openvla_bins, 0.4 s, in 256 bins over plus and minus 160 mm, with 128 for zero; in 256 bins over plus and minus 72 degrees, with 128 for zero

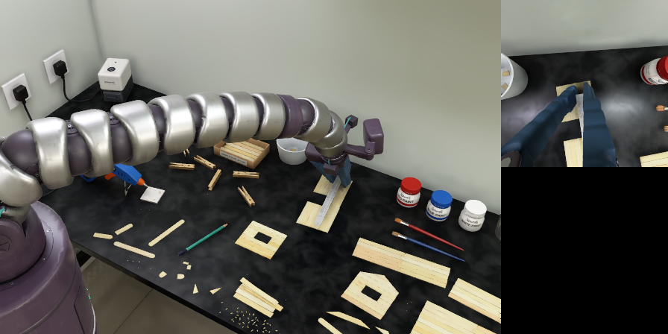R 253 35 1514, 28 41 87, 89 23 -40, 13. Camera 1807, 0 -75 -67

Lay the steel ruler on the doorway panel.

128 129 127 128 128 128 51
